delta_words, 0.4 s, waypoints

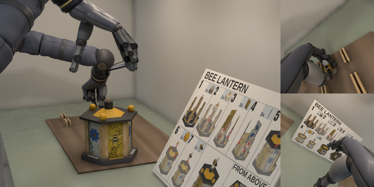R -79 156 955, 0 100 0, 97 0 26, 96, tips 15 -12 123, 21 106 124, 4 106 125, -13 107 122, -28 104 102. L -154 430 1651, 0 100 0, 42 0 -91, 15, tips 15 -34 123, 25 -63 124, 7 -64 124, -10 -40 63, -21 -40 57. Camera 470, 0 22 98, 100 1 0

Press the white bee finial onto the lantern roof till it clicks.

R right 0 L right 1 up 22 near 7 cw 5 close 15t504470487i496516494m498516493r500500496l500500497
